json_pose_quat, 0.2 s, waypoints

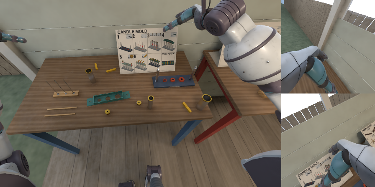R 712 -192 402, 48 67 -57, 80 -60 -4, 119, tips 21 -14 152, 30 130 154, 6 130 155. L 632 523 395, 69 -40 -60, -43 -90 10, 119, tips 21 14 152, 30 -130 154, 6 -130 154. Base. Head -3 55. Camera 107 -4 694, 57 -3 -82, -5 -100 0
{"right": {"position": [0.712, -0.192, 0.402], "rotation": [0.223, -0.796, -0.386, -0.409], "gripper": 0.119, "thumb": [0.021, -0.014, 0.152], "index": [0.030, 0.130, 0.154], "middle": [0.006, 0.130, 0.155]}, "left": {"position": [0.632, 0.523, 0.395], "rotation": [0.144, 0.876, -0.178, 0.425], "gripper": 0.119, "thumb": [0.021, 0.014, 0.152], "index": [0.030, -0.130, 0.154], "middle": [0.006, -0.130, 0.154]}, "base": [0.000, 0.000, 0.000], "head": [-0.053, 0.961]}

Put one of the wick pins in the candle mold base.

{"right": {"position": [0.710, -0.192, 0.403], "thumb": [0.021, -0.013, 0.152]}, "left": {"position": [0.630, 0.523, 0.396], "rotation": [0.143, 0.876, -0.178, 0.425], "thumb": [0.021, 0.013, 0.152]}, "base": [0.042, 0.007, 0.014], "head": [-0.053, 0.960]}
